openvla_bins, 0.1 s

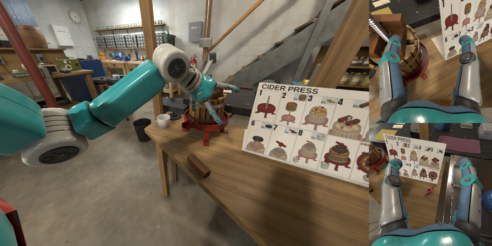R 528 -33 41, 18 9 98, 60 78 -18, 126, tips 0 -72 123, 73 0 123, 0 89 114, -89 0 114. L 108 -80 430, 65 26 71, 75 -33 -57, 126, tips 0 73 123, 73 0 123, 0 -89 114, -89 0 114. Base. Head 33 30. Camera 1098, 0 -87 -50

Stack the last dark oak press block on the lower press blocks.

128 128 128 128 128 128 255 128 128 128 128 128 128 128 128 128 128 128 128 125 146 126 128 129 129 255 128 128 128 128 128 128 128 128 128 128 128 128 128 128 128 128 128
